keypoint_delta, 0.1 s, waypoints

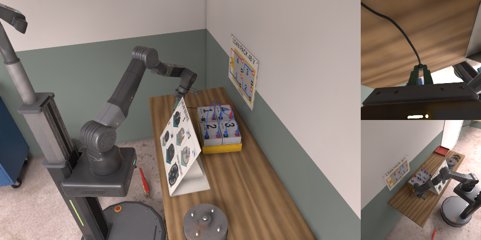R -89 938 1361, -43 90 -11, -8 -16 -98, 11. Base. Camera 1013, -4 61 79, 100 6 0

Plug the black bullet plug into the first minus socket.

R512462479558515470554517494 B500501500
